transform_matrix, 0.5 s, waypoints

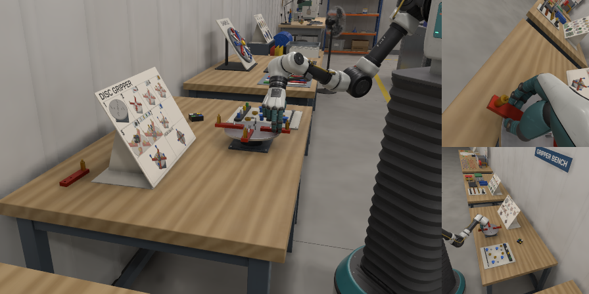R 527 -236 893, 0 2 -100, 65 76 1, 22, tips 15 27 124, 24 63 126, 6 64 126, -10 43 56, -22 42 51. Base. Camera 1256 866 1327, -39 -85 -36, -91 42 1
matrix: -0.764 0.646 0.003 0.527 0.646 0.764 0.015 -0.236 0.007 0.014 -1.000 0.893; gripper: 0.022; thumb: 0.015 0.027 0.124; index: 0.024 0.063 0.126; middle: 0.006 0.064 0.126; ring: -0.010 0.043 0.056; little: -0.022 0.042 0.051
base: 0.000 0.000 0.000

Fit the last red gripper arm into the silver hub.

matrix: -0.764 0.646 0.003 0.527 0.646 0.764 0.015 -0.235 0.007 0.014 -1.000 0.916; gripper: 0.037; thumb: 0.015 0.020 0.124; index: 0.024 0.074 0.126; middle: 0.006 0.073 0.125; ring: -0.010 0.041 0.063; little: -0.021 0.040 0.057
